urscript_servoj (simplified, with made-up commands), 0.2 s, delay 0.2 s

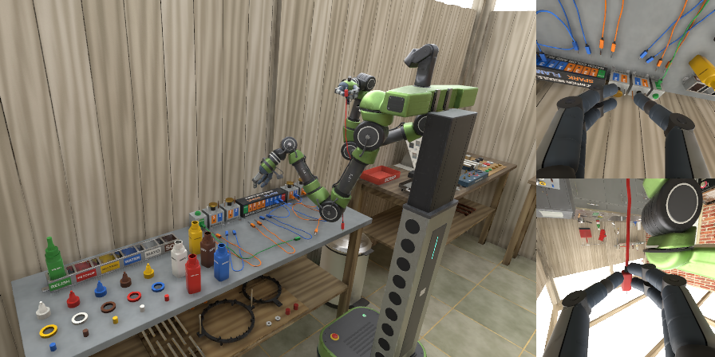R joints -28 54 135 58 -102 -89, 290 148 698, -57 81 -17, -82 -58 0, 6, tips 0 -11 143, 12 11 146, -12 13 146. L joints 24 11 131 -36 -104 -115, 481 461 271, 43 12 -90, -20 98 3, 22, tips 0 20 145, 12 -19 147, -12 -19 147. Torso joints 698. Base. Camera -673 1376 902, 71 -60 -38, -63 -78 5
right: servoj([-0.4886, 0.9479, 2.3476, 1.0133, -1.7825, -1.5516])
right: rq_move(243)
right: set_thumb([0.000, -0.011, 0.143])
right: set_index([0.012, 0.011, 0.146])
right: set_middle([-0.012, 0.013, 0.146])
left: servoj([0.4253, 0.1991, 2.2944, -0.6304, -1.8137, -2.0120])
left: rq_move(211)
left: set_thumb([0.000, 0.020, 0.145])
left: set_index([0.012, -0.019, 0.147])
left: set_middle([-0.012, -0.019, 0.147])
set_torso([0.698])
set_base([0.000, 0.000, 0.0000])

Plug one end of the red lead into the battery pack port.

right: rq_move(255)
right: set_thumb([0.000, 0.004, 0.136])
right: set_index([0.012, -0.003, 0.140])
right: set_middle([-0.012, 0.000, 0.140])
left: rq_move(210)
set_base([0.000, 0.000, -0.0003])
